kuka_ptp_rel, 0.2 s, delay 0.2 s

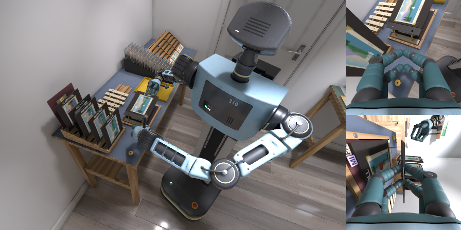R joints -48 7 76 68 -55 112 64, 42 -486 905, 91 39 -11, 10 5 99, 0, tips 19 -6 130, 19 7 131, -19 7 130, -19 -6 130. L joints 65 -12 -93 68 -77 47 -160, 292 -293 939, -36 -66 -66, -75 63 -23, 0, tips 19 6 130, 19 -7 131, -19 -6 130, -19 7 130. Torso joints 754. Base. Camera 638 140 1667, -56 -39 -73, -66 74 11

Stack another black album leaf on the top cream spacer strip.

R: PTP_REL {A1 0.47, A2 -0.24, A3 -0.45, A4 -0.57, A5 -0.51, A6 -0.55, A7 -0.77}
